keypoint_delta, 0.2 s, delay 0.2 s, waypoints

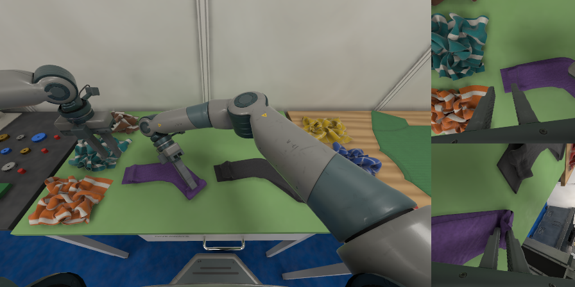R -87 546 280, 51 67 -54, 46 -75 -48, 14. L -366 444 347, 0 100 0, 99 0 11, 34. Base. Head 0 48. Camera 1371, 0 75 67, 100 0 0

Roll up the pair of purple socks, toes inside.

R501499499496504504501497499 L501500500498500501498499501 B499499500 E501500
